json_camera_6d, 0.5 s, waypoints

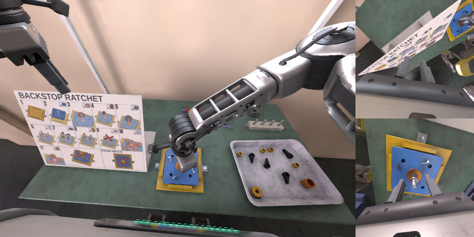R 13 160 438, 0 64 77, -36 -72 59, 53. L -282 -82 288, 0 65 76, 63 59 -50, 30. Base. Head 4 50. Camera 499, 0 -64 -77
{"right": {"position": [0.013, 0.160, 0.438], "rotation": [-0.932, 0.281, -0.228, -0.361, -0.720, 0.593], "gripper": 0.053}, "left": {"position": [-0.282, -0.082, 0.288], "rotation": [0.777, -0.480, 0.408, 0.630, 0.595, -0.500], "gripper": 0.030}, "base": [0.000, 0.000, 0.000], "head": [0.068, 0.872]}

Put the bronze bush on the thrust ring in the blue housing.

{"right": {"position": [0.075, 0.127, 0.403], "rotation": [-0.986, 0.129, -0.103, -0.165, -0.759, 0.629], "gripper": 0.053}, "left": {"position": [-0.282, -0.082, 0.288], "rotation": [0.777, -0.481, 0.406, 0.630, 0.594, -0.501], "gripper": 0.030}, "base": [0.000, 0.000, 0.000], "head": [0.065, 0.872]}
